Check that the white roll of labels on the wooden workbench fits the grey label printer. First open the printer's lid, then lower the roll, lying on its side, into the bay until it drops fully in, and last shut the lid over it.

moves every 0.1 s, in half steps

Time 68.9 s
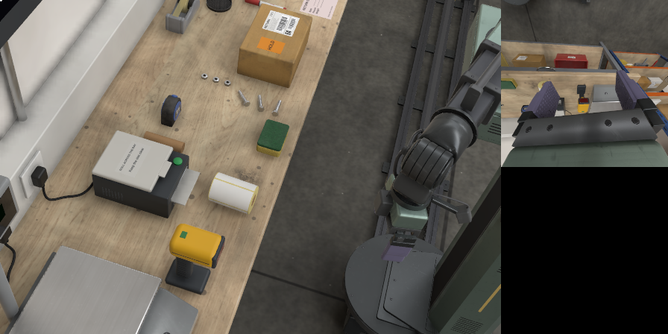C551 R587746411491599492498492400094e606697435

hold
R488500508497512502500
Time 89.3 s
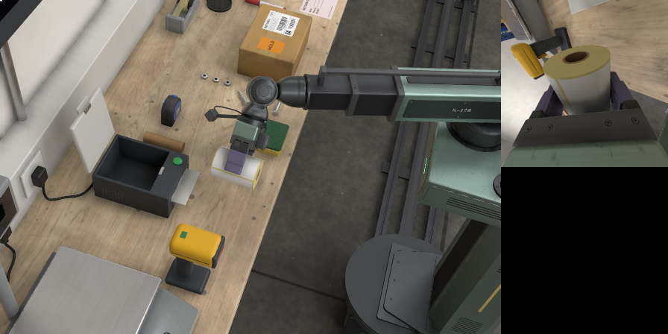C551 R520795482475569432523572565072e558761517

R500460500e498458497
R503476501e499472496
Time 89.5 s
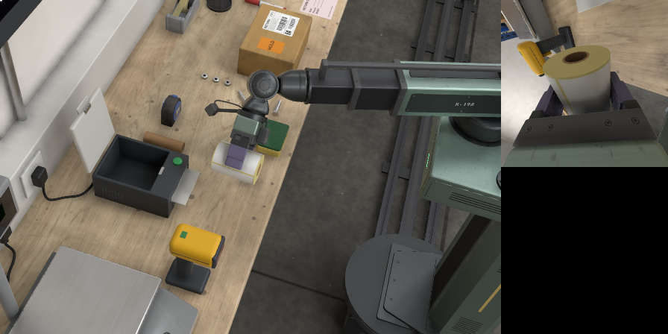C551 R520790482476570433524571566072e557756516

Re499492498
hold
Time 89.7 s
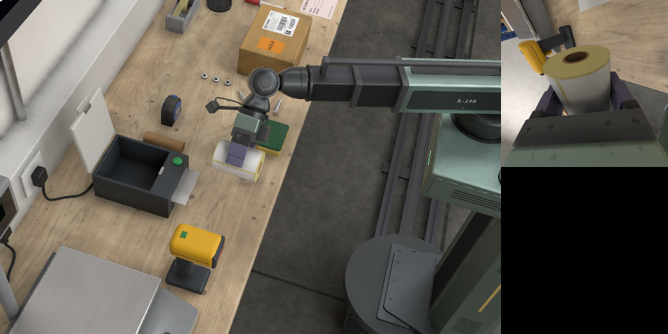C551 R521789482476571434524571567072e558755516

hold
R500500500
hold
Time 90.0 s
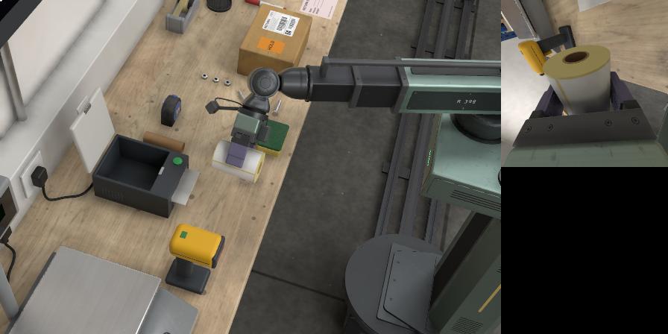C551 R521790482476571434524571567072e558755516

R491500501500510500500
R479498504500524500500
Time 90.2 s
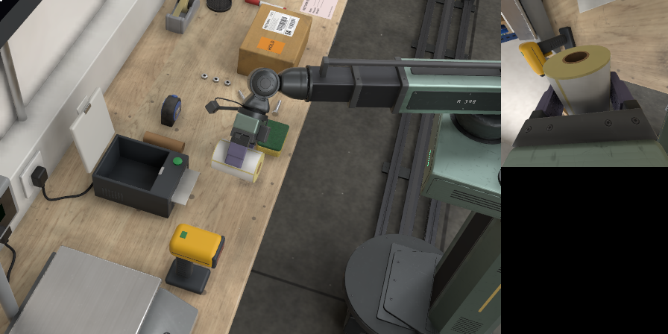C551 R520790482474571434526570566072e558755516

R464498507500540500500
R451500509500552500500
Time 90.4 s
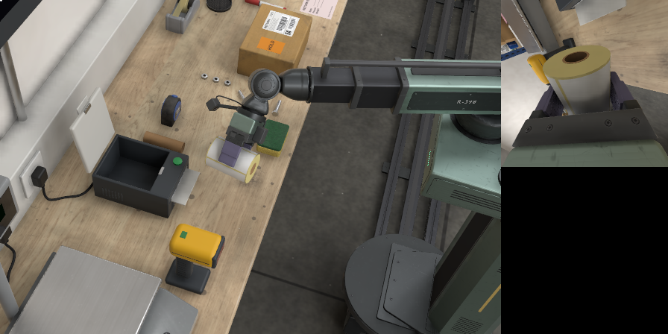C551 R516790483465571439535570562072e558755515

R440500511500558500500
R434498512498560501500
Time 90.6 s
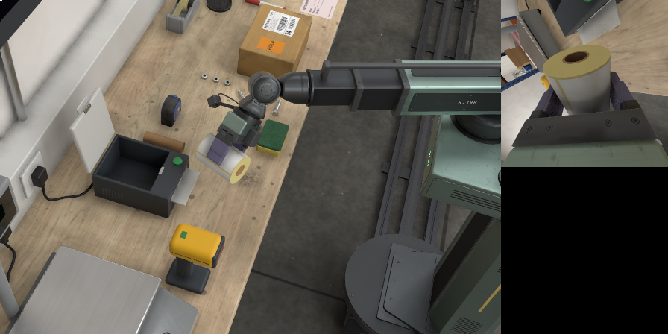C551 R509790484453571448548570553072e557755512

R429498513499560503500
R426498515501560502500
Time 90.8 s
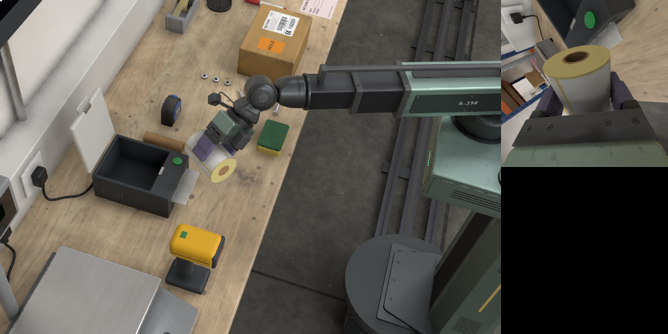C551 R502790485442571460558570540072e555755508

R423500515500560500500
R422500516500560500500
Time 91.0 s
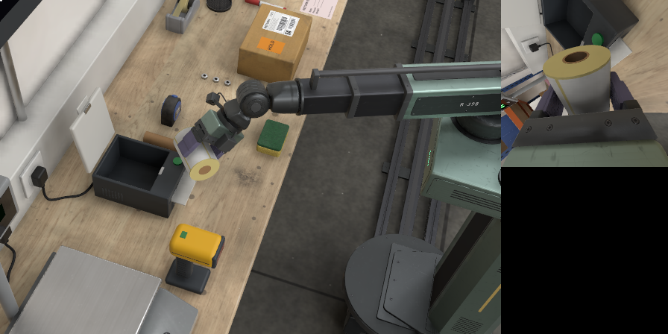C551 R493790487435571474566570526072e550755504

R422498516501562502500
R424500516501560502500
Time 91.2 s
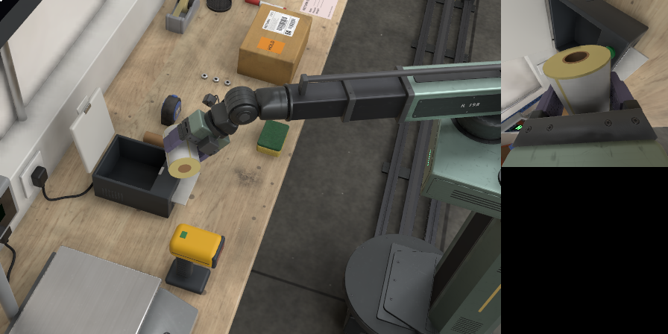C551 R485790489431571490570570510072e543755499

R423502515501558497500
R419504515499556496500
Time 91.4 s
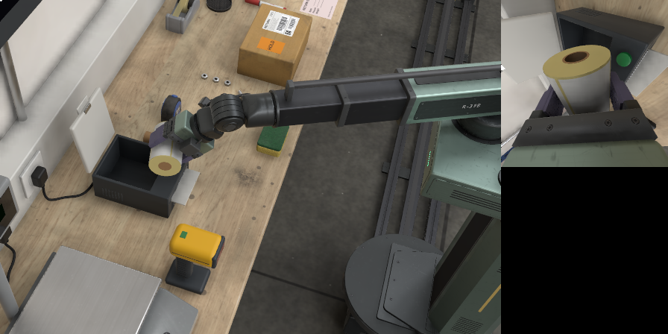C551 R476790491431572505572569495072e535755494

R416508515499544491500
R418516513498526487500
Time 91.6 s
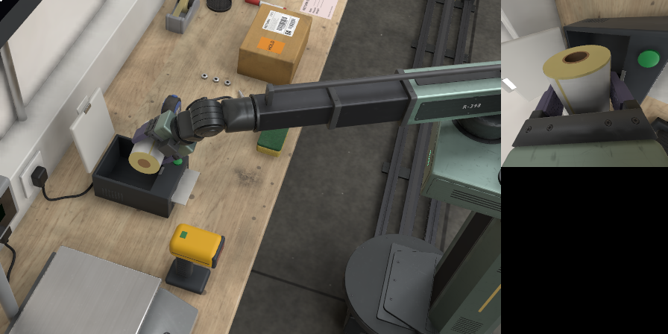C551 R467791492435574516572567482072e524755490

R434524510496512479500
R458530506491504472500
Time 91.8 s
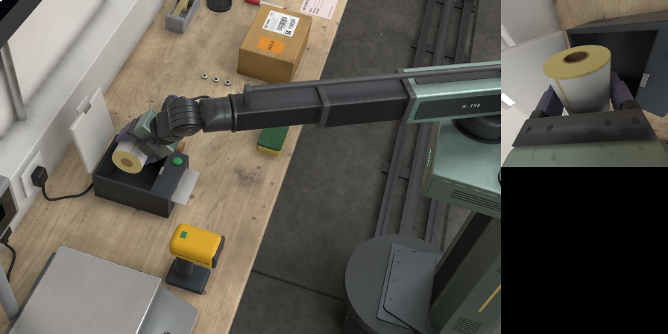C551 R460794493442579518576561477072e513755490

R481530503490500471500
R497526502490500471500
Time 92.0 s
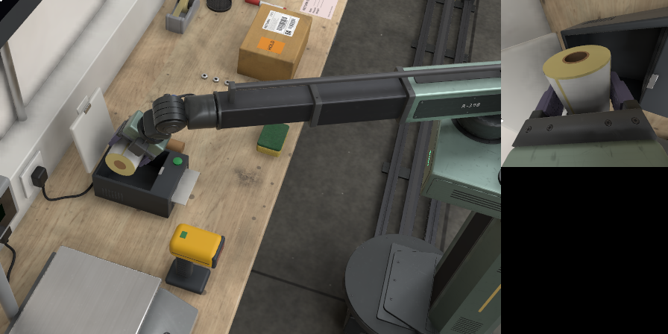C551 R457797494451586515582551475072e506755491

R503522501491500472500
R503516498493500476500
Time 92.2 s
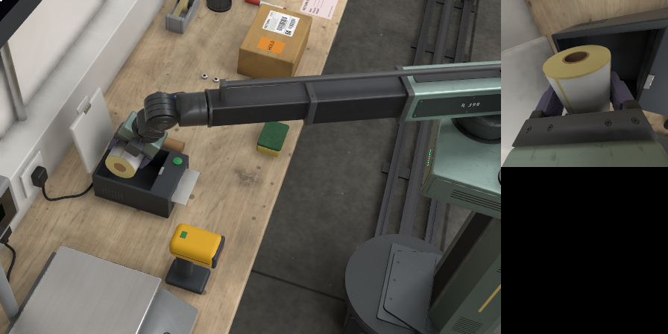C551 R457799494461591512587541473072e501755492

R502510499495500484500
hold
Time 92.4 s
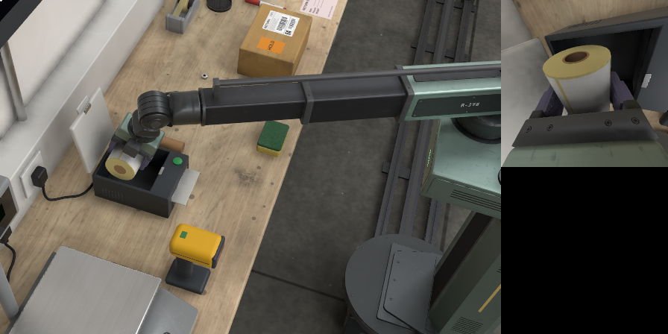C551 R457801493467594510590535472072e498755493

R501500502
hold
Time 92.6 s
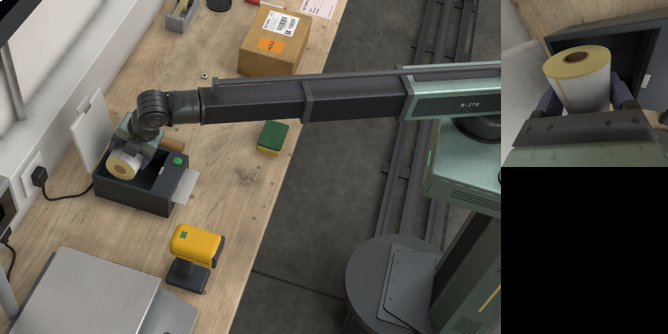C551 R457801494467594510590534472072e498755493

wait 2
R502502499
R502512499e501514497
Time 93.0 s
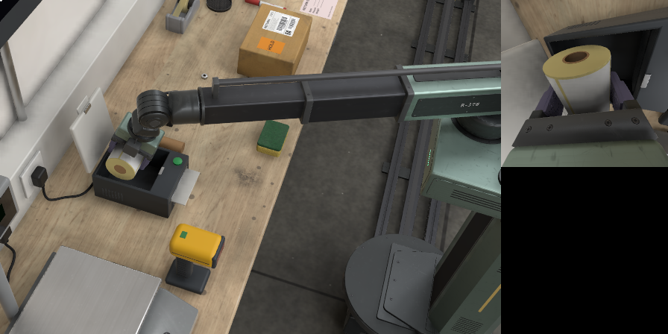C551 R458801493467594510590534472072e498755493

R500528500e499530498
R500544500e497540499
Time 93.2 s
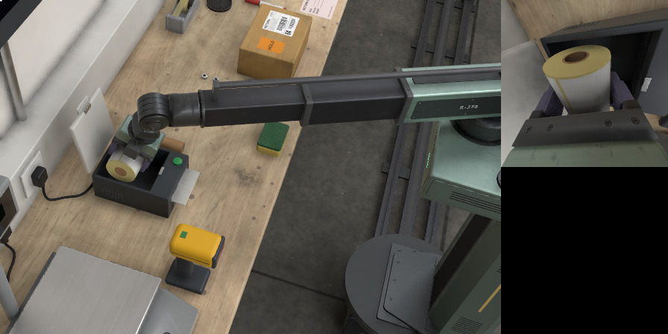C551 R458804493467594510590534472072e498758493

R500554500e496544501
R500554500e496544501
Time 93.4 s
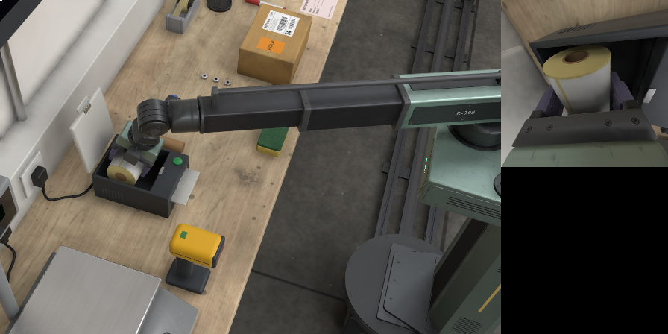C551 R458809493468594510590534472072e498763493

R500554500501500502500e497544499
R501550502e500544500
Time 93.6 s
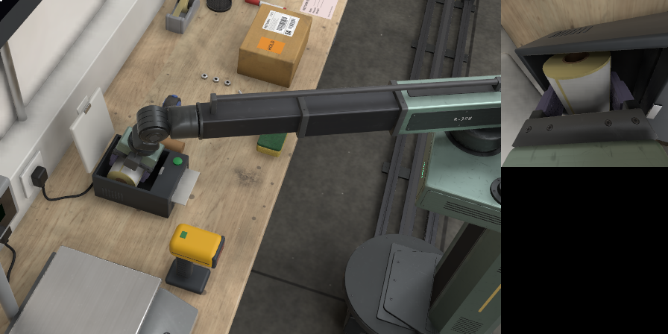C551 R457814493468594510590533472072e498768493

R500540500e504542499
R502522499e503524498
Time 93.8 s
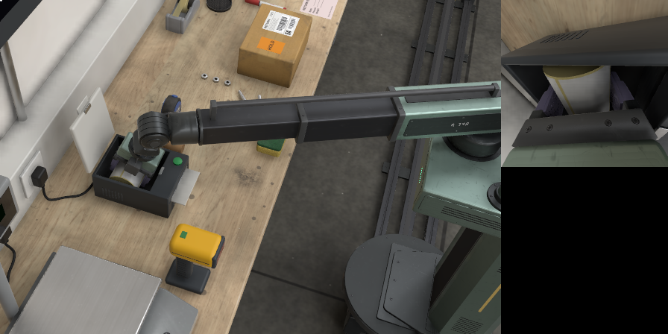C551 R457818494468594510590534472072e498773493

R502504499
hold
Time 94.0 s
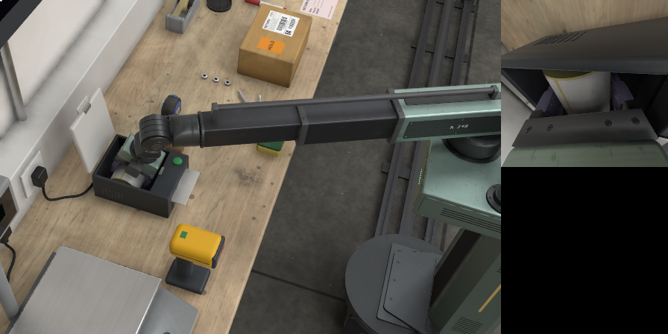C551 R458819493467594510589535472072e499774493

hold
hold
R500498500
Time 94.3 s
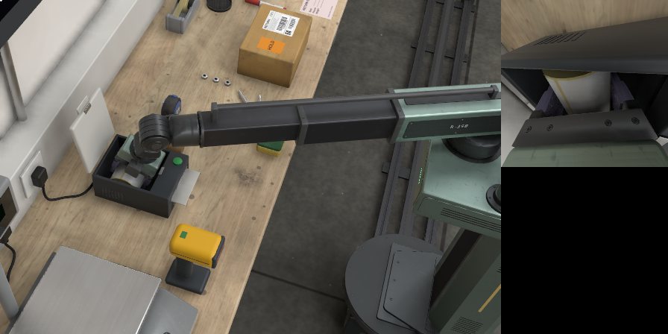C551 R458819493467594510590535472072e499774493

hold
hold
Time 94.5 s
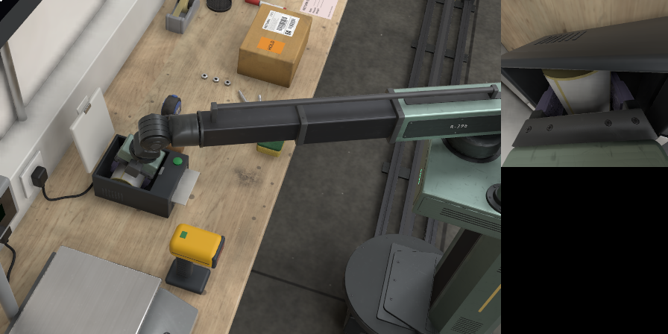C551 R458819493467594510590534472072e498773493

hold
R500502500500500500514
hold
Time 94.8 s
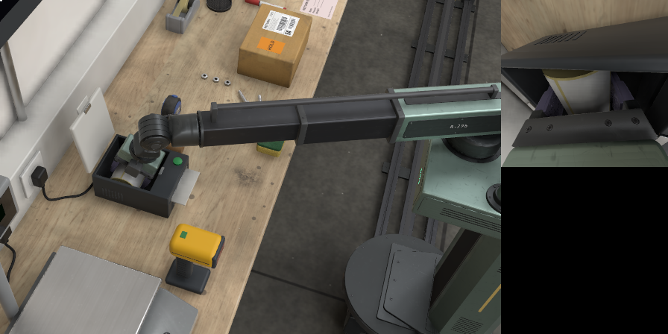C551 R458819493467594510590534472072e498773493

hold
hold
